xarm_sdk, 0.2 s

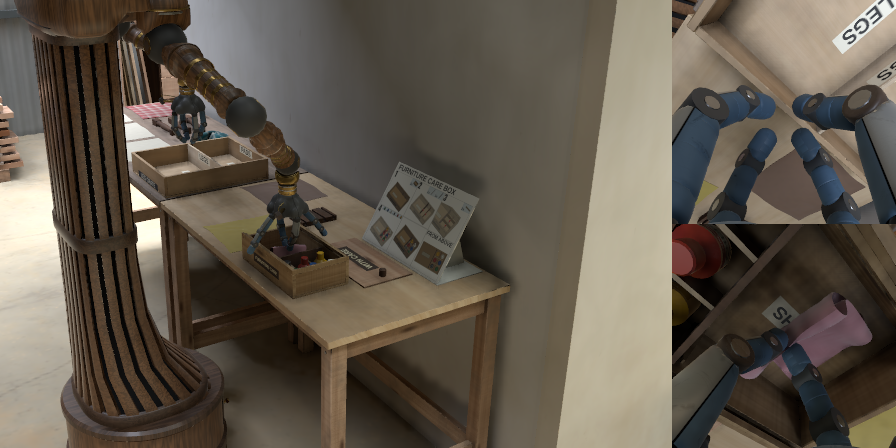R 379 -438 932, 0 0 -100, -1 100 0, 0, tips 0 -9 181, 137 0 165, 0 11 181, -137 0 165. L 409 397 1069, 0 0 -100, -1 100 0, 28, tips 0 24 179, 24 0 179, 0 -24 179, -24 0 179. Base. Camera -839 -2602 2045, 50 77 -39, 84 -54 1
right.set_servo_cartesian([379.3, -438.2, 931.8, -179.9, -0.1, -179.6])
right.set_gripper_position(0)
right.move_thumb(0.0, -8.6, 181.1)
right.move_index(136.7, 0.0, 165.0)
right.move_middle(0.4, 11.0, 181.2)
right.move_ring(-136.7, -0.3, 165.1)
left.set_servo_cartesian([408.8, 396.7, 1068.8, 179.7, 0.2, -179.7])
left.set_gripper_position(123)
left.move_thumb(0.0, 24.0, 178.6)
left.move_index(23.9, -0.2, 179.1)
left.move_middle(-0.2, -23.8, 179.1)
left.move_ring(-23.7, 0.0, 179.0)
base.move(0.0, 0.0, 0.0)

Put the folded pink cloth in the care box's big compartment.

right.set_servo_cartesian([379.4, -441.8, 923.6, -179.9, 0.0, -179.6])
right.move_thumb(0.0, -2.1, 177.8)
right.move_index(137.1, 0.0, 164.7)
right.move_middle(0.4, 2.6, 176.9)
right.move_ring(-138.3, -0.3, 163.8)
left.set_servo_cartesian([408.6, 396.9, 1068.8, 179.8, 0.2, -179.7])
left.set_gripper_position(124)
left.move_thumb(0.0, 24.1, 178.6)
left.move_index(23.4, -0.2, 179.0)
left.move_middle(-0.3, -23.9, 179.1)
left.move_ring(-24.0, -0.2, 179.4)
base.move(0.1, 0.0, 0.0)
